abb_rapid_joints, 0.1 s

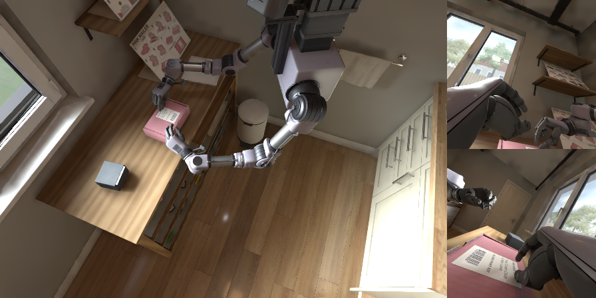R joints 35 11 61 78 -66 -67, 664 -166 96, 25 55 -80, 53 61 59, 5, tips 11 32 124, 22 61 125, 5 43 74, -11 40 66, -27 37 59. L joints 17 2 81 105 -55 -47, 580 30 178, 15 -97 -21, -70 4 -71, 15, tips 15 -32 124, 22 -62 126, 5 -62 125, -11 -40 66, -27 -37 59. Torso joints 659. Base. Camera 399 761 1286, -4 -47 -88, -99 12 -2
T_ROB_R: MoveAbsJ [35.0,10.9,60.6,78.1,-66.0,-67.3], vmax, fine, tool0;
T_ROB_R: g_MoveTo 4.7;
T_ROB_R: Set_thumb [10.8,32.5,123.8];
T_ROB_R: Set_index [21.7,60.8,125.1];
T_ROB_R: Set_middle [5.0,43.5,73.9];
T_ROB_R: Set_ring [-11.3,40.1,66.0];
T_ROB_R: Set_little [-27.0,37.4,59.5];
T_ROB_L: MoveAbsJ [16.8,2.4,81.2,105.5,-55.2,-46.9], vmax, fine, tool0;
T_ROB_L: g_MoveTo 14.9;
T_ROB_L: Set_thumb [15.2,-31.9,124.4];
T_ROB_L: Set_index [21.8,-61.9,125.6];
T_ROB_L: Set_middle [5.0,-61.7,125.5];
T_ROB_L: Set_ring [-11.3,-39.8,65.6];
T_ROB_L: Set_little [-27.0,-37.2,59.5];
Set_torso [658.8];
Set_base [0.0,0.0,0.0];

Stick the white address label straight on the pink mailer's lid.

T_ROB_R: MoveAbsJ [29.0,10.3,69.8,76.4,-65.7,-63.2], vmax, fine, tool0;
T_ROB_R: g_MoveTo 14.3;
T_ROB_R: Set_thumb [11.8,22.7,125.7];
T_ROB_R: Set_index [21.3,61.0,125.1];
T_ROB_R: Set_middle [5.0,43.5,74.0];
T_ROB_R: Set_ring [-11.3,40.1,66.1];
T_ROB_R: Set_little [-27.0,37.3,59.5];
T_ROB_L: MoveAbsJ [16.6,2.4,81.4,105.4,-55.1,-46.8], vmax, fine, tool0;
T_ROB_L: Set_thumb [15.7,-31.9,124.5];
T_ROB_L: Set_index [22.2,-62.0,125.6];
T_ROB_L: Set_middle [5.0,-61.9,125.5];
T_ROB_L: Set_ring [-11.8,-39.7,65.7];
T_ROB_L: Set_little [-27.5,-37.1,59.6];
Set_base [0.1,0.0,0.0];
